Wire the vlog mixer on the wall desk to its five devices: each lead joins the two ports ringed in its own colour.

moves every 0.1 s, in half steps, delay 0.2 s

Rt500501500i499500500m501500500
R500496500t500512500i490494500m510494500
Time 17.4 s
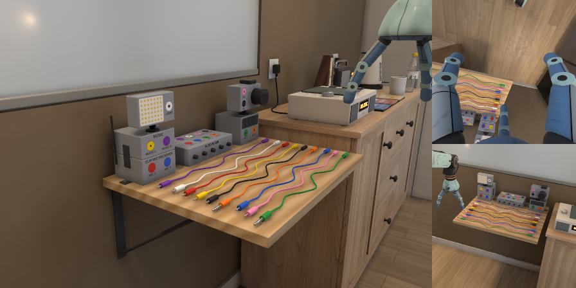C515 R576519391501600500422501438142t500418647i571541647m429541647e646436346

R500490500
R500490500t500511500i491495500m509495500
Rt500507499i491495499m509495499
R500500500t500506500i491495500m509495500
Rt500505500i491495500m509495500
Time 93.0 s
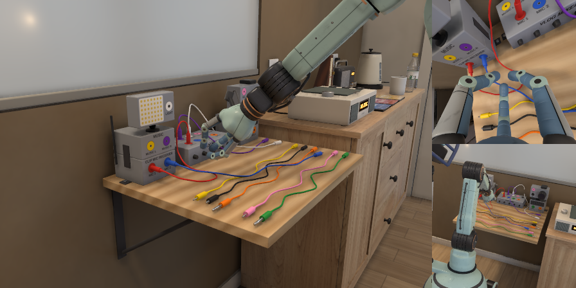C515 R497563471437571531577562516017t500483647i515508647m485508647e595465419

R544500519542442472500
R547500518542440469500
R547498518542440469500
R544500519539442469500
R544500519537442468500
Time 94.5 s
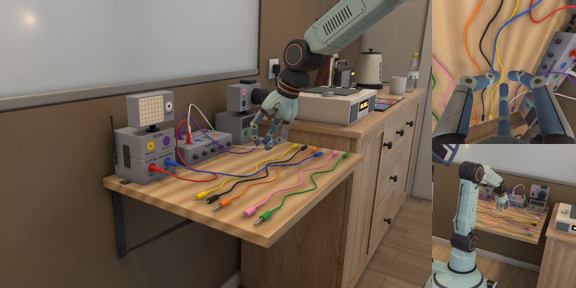C515 R535563485472593524443464573018t500483647i515508647m485508647e603462415

R539504512518440453500
R537504514515440451500
R539504515514440450500
R539504515512442449500
R537506514509442446500
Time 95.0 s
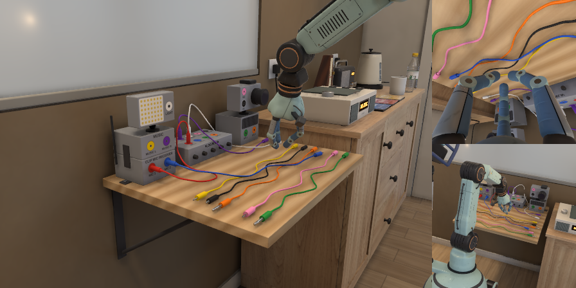C515 R545564489495595530405487527018t500483647i515508647m485508647e601463417

R536508513507444445500
R536508513504446445500
R537508514503446444500
R535508514502452446500
R535510514501458450500
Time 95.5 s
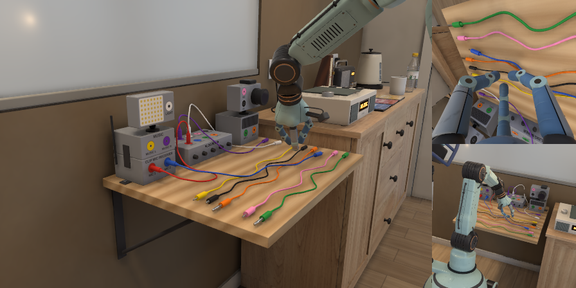C515 R558566494525587543414540469018t500483647i515508647m485508647e598465419

R538514517499468456500
R538516519497480465500
R527518518497492478500
R516516512499500489500
R509512507
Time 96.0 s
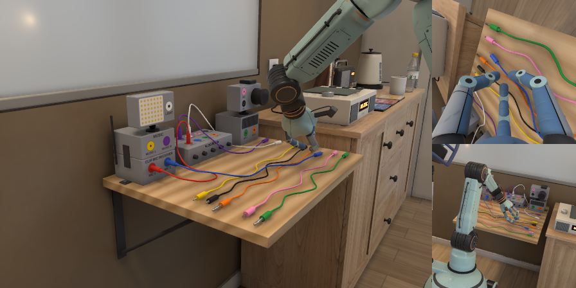C515 R568568499543573553450568446018t500483647i515508647m485508647e593467423

R505506504501502498500
hold
R499502502500500500500
hold
R500500500
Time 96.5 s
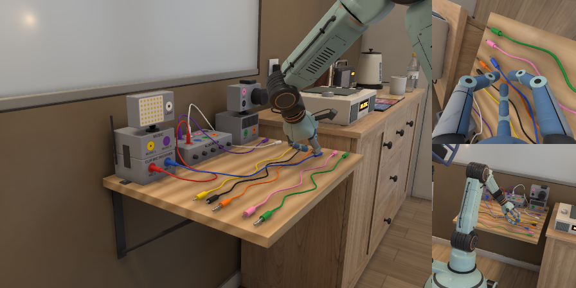C515 R570570500546572552452570447018t500483647i515508647m485508647e590469426

R500500503
R505504516500504500500
R513510533500510503500
R519516545502514504500
R521520544502516504500
R520524536500512500500
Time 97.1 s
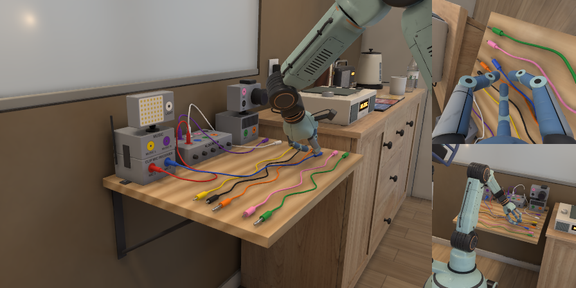C515 R571572504547572550450569448018t500483647i515508647m485508647e589470428

R518528526497508498500
R510528513497504498500
R504522505497502498500
R500512500
hold
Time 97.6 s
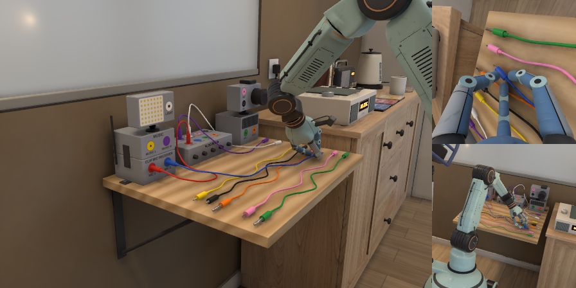C515 R576578513552573545445569453017t500483647i515508647m485508647e585475436

Ri500504501m500504501
Ri500505501m500505501
Rt500499500i492498499m508498499
Ri487495493m513496493
R502506501
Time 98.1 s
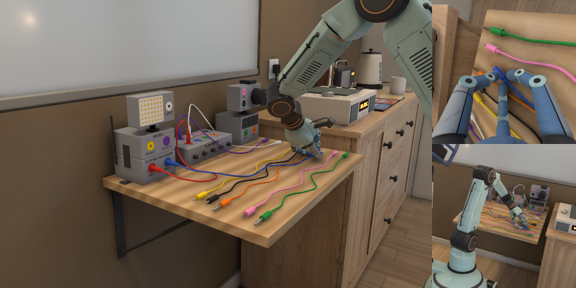C515 R576579513553573544445569452015t500483647i515505646m486505646e584476437

Ri491497494m509497494
Ri492499496m508500496
Rt500501500m507500497
hold
Rt500502499
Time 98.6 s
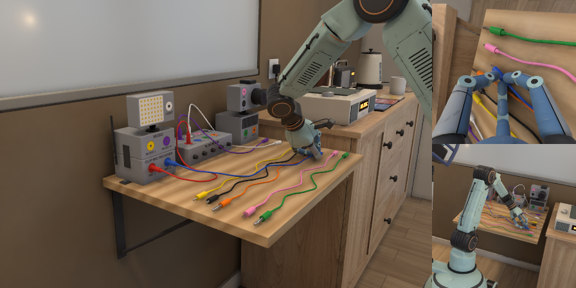C515 R576580513553573544445569452007t500482647i509502643m491501643e584476437

hold
hold
R498492499
R498480499
R497470498t500499501
R495464496
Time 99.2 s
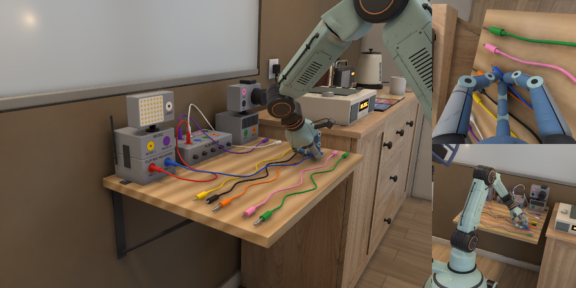C515 R576579513553573544445569452007t500484646i509502643m491502643e584476437

R495460496
R495462496
R498478499
hold
hold
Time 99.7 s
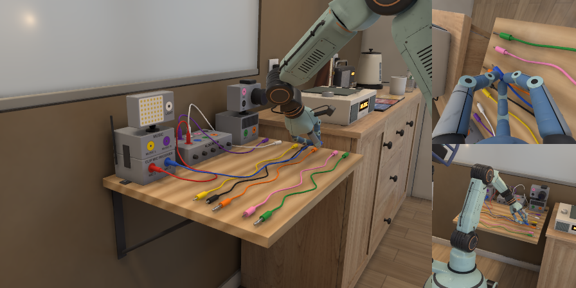C515 R575571512553573544445569452007t500483647i509502643m491502643e587472432

hold
R492476497505500506500
R481454495509502517500
R464454497512508530500
R444462500512512540500
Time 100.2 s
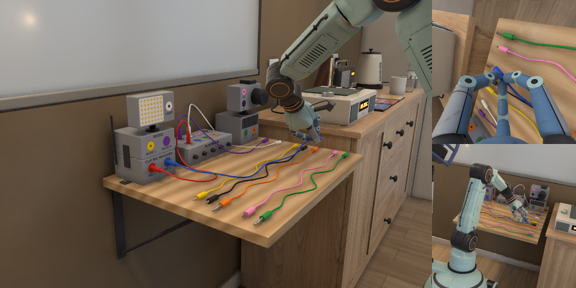C515 R573565511550574546442568454007t500483647i509502643m491502643e589471431

R434470500510516546500
R433472499509520550500
R429474501508522552500
R428476502507522553500
R423478501504522554500
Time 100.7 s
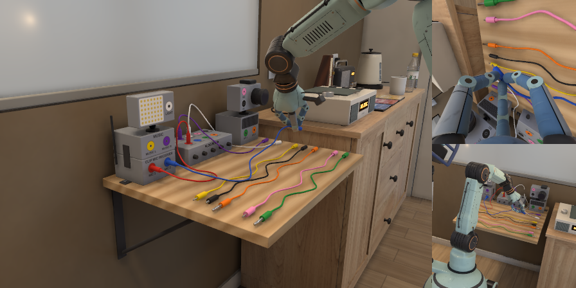C515 R557556511525584548414542471007t500483647i509502643m491502643e594467424

R423478501501522551500
R422482500498522552500
R419482500497524553500
R419482500495526552500
R416486501492524549500
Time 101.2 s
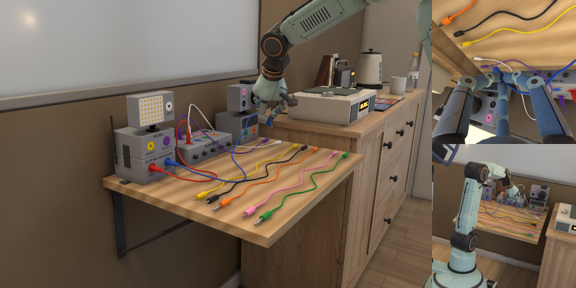C515 R537551511496588548400501490007t500483647i509502643m491502643e595466423

R413488501491524551500
R415488502489524550500
R414490500485524549500
R412494500483524548500
R415500502484522543500
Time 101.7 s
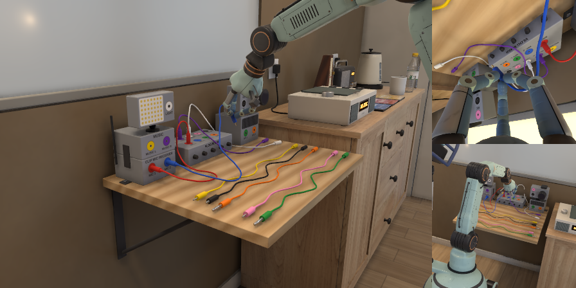C515 R510547511464581546415451519007t500483647i509502643m491502643e592468425

R420506502485520536500
R436522504488514526500
R458536505490506513500
R478536506495502504500
R489526504
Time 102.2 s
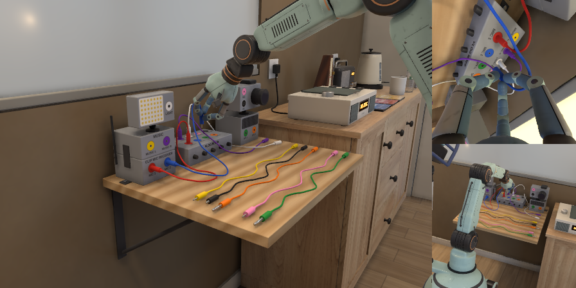C515 R489549512447573544439432541007t500483647i509502643m491502643e584473431

R496514502
R500506500498500499500
R500504500
hold
hold
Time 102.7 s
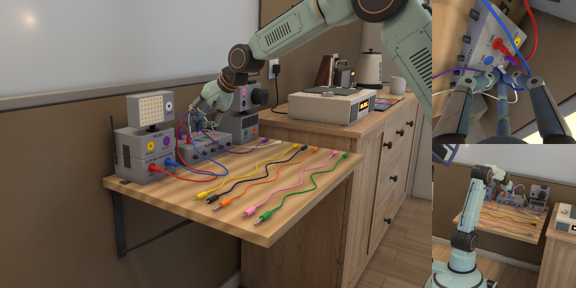C515 R487554513447574542440432542007t500483647i509502643m491502643e581476434

hold
R501506498499502502500
R502512497496504505500
R501514498498504503500
R500512503
R499512504
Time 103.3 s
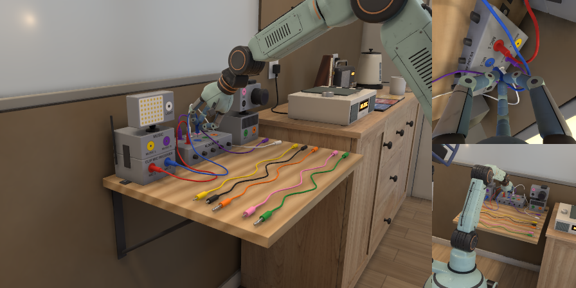C515 R487555513447574542441432544007t500483647i509502643m491502643e581476434

R499510504
R499510502
R501510498
R501512498
R501514498
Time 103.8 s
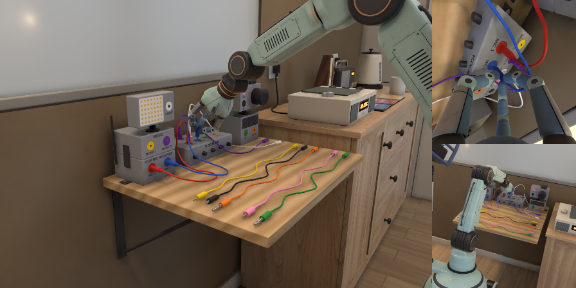C515 R487558513447573543442432545007t500483647i508502643m491502643e580477435

R500512500498502499500
hold
hold
hold
R501510498
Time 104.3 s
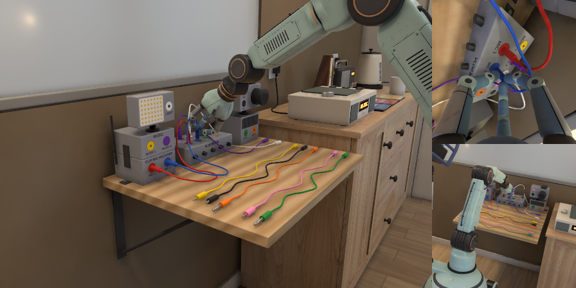C515 R487560513447573543442432545008t500483647i508504643m491503643e579477435

R501514498
R501516498
R501518498
R501520498i492495496m507496496
R500522500m508495496
